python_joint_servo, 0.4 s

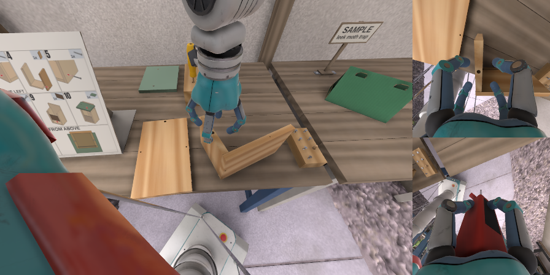R joints 65 66 -47 85 -94 103 -32, 505 -392 1216, 1 0 -100, -45 -90 0, 34, tips 0 -24 122, 22 0 122, 0 23 122, -26 0 122. L joints 73 42 -97 122 66 -69 -63, 306 139 990, 0 0 -100, 96 29 0, 56, tips 0 35 123, 35 0 123, 0 -35 123, -35 0 123. Torso joints 641. Base. Head 35 55. Camera 135 41 1224, 47 33 -82, 57 -82 0
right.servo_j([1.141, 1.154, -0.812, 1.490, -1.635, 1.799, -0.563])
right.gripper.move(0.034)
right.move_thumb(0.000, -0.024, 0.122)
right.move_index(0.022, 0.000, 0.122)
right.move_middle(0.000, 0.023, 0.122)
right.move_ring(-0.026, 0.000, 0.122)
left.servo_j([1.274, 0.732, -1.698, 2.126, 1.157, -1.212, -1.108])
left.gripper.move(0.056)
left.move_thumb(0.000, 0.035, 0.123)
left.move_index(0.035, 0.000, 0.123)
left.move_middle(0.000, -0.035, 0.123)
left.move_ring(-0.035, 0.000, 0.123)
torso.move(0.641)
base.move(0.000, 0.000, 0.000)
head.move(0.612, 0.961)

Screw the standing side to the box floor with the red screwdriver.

right.servo_j([1.152, 0.990, -0.872, 1.586, -1.689, 1.758, -0.424])
right.gripper.move(0.019)
right.move_thumb(0.000, 0.015, 0.092)
right.move_index(-0.023, 0.000, 0.071)
right.move_middle(-0.002, -0.024, 0.071)
right.move_ring(0.025, 0.000, 0.072)
left.servo_j([1.274, 0.733, -1.699, 2.127, 1.156, -1.212, -1.107])
left.move_index(0.034, 0.000, 0.123)
